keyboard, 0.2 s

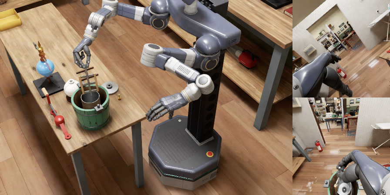R -335 1212 1449, 22 77 -61, -95 2 -31, 2, tips 15 35 124, 24 52 126, 6 53 125, -10 43 56, -22 42 51. L 30 1205 1096, -44 88 -16, 83 47 32, 96, tips 15 12 123, 21 -106 124, 4 -106 125, -13 -107 122, -28 -104 102. Base. Camera 1606, -2 71 71, 100 2 0

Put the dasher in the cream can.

R> a1 f4 w1 i1 x2
